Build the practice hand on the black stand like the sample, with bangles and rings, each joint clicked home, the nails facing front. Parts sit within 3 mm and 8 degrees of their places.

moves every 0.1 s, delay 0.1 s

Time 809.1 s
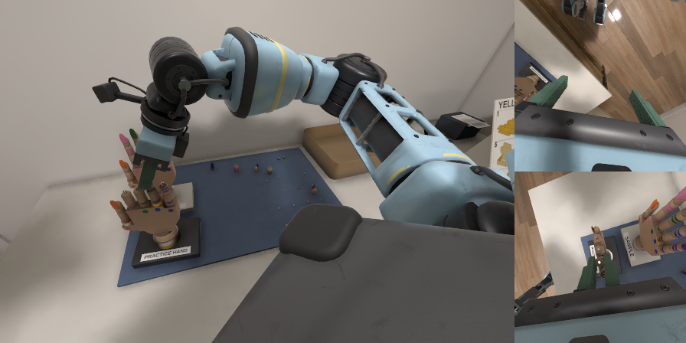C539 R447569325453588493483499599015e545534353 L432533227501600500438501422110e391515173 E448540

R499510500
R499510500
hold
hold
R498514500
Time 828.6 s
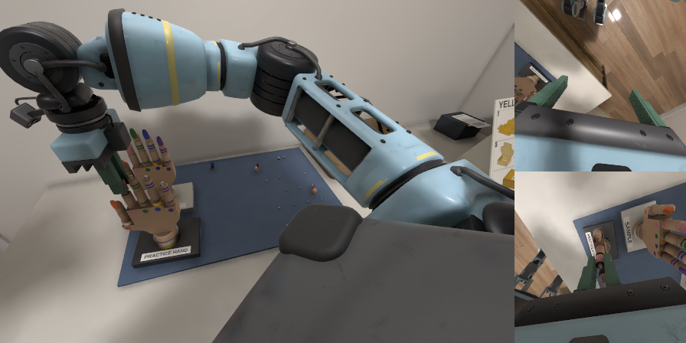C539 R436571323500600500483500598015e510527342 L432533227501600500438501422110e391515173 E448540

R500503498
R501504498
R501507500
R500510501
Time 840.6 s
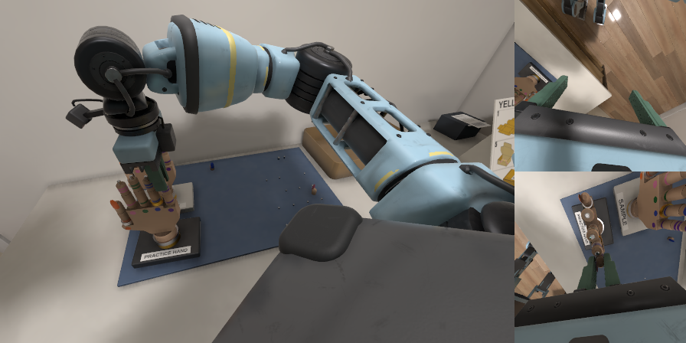C539 R454572326497600506483494598014e527529349 L432533227501600500438501422110e391515173 E448540

hold
hold
R500498500
R500485500
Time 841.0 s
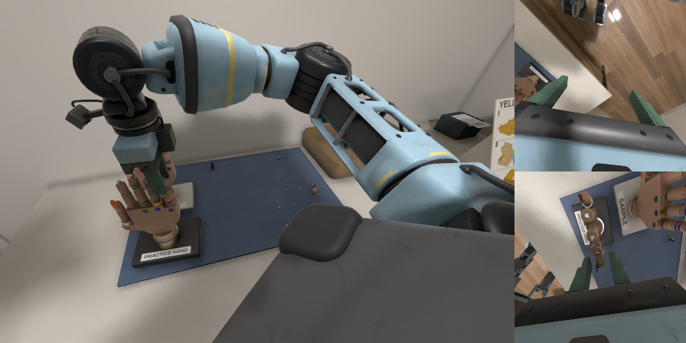C540 R454572326498600506483494598032e526529349 L432533227501600500438501422110e391515173 E448540

R501471501
R508464507500499500500e508482498
R516466515500497500500e519477499
R524478527499496499500e529486503
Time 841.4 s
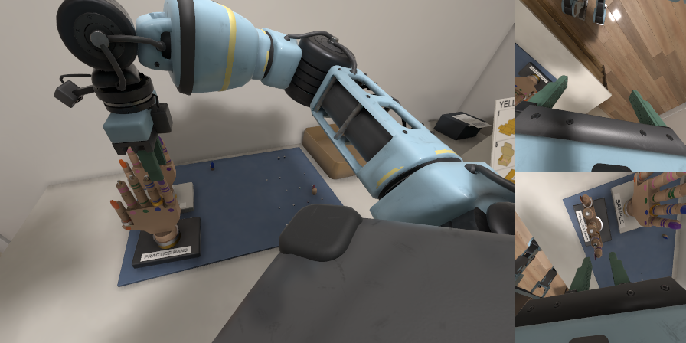C539 R455562327498600506483494598032e528525348 L432533227501600500438501422110e392515173 E448540

R528492537499495499500
R526504543499495499500
R522511545499495499500
R517518545499495499500
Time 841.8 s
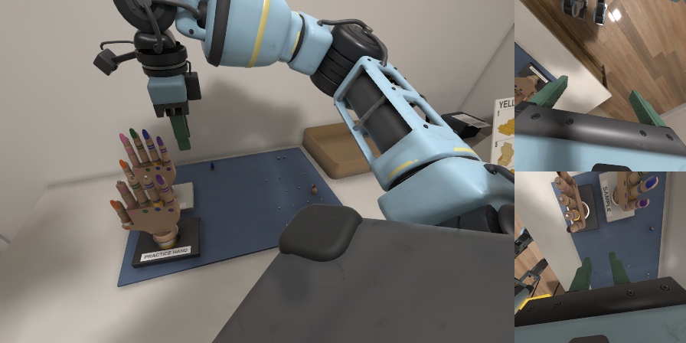C540 R466557342498600505476495597032e540523350 L432533227501600500438501422110e391515173 E448540

R512522545500495500500
R507526543500495500500
R503528542500495499500e503510502
R498530541500495499500e498508501
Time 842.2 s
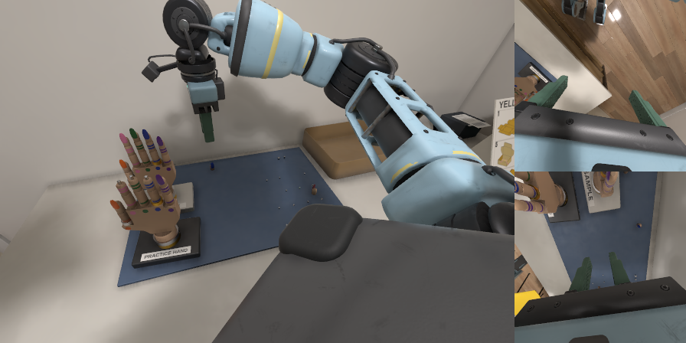C540 R472566361499600503468497595032e547530352 L432533227501600500438501422110e391515173 E448540

R494532540500495500500
R491534537499495500500
R489535535499495500500
R486536533500495500500
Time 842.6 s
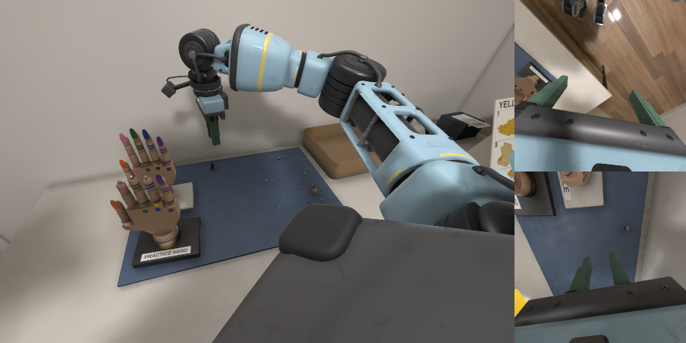C540 R471580378500600502461498592032e544535353 L432533227501600500438501422110e391515173 E448540

R484537531500495500500
R483538528500496500500
R483537523500496500500
R486533516500496500500
